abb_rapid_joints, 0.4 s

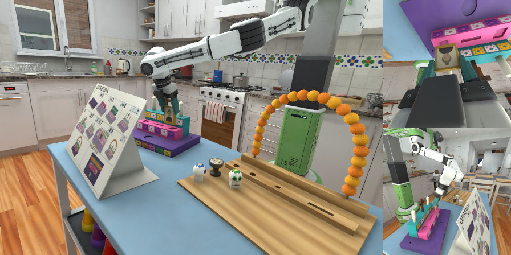R joints -6 72 101 66 -99 -81 -68, 723 -310 168, -37 -6 -93, 17 -99 0, 59. Torso joints 565. Base. Camera 1300 370 375, -69 -65 -30, -70 71 6
MoveAbsJ [-6.0,72.4,101.0,65.8,-99.3,-80.8,-68.4], vmax, fine, tool0;
g_MoveTo 59.0;
Set_torso [564.9];
Set_base [0.0,0.0,0.0];

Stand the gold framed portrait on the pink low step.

MoveAbsJ [5.9,71.4,97.8,53.1,-100.5,-80.2,-67.8], vmax, fine, tool0;
g_MoveTo 49.3;
Set_torso [566.2];
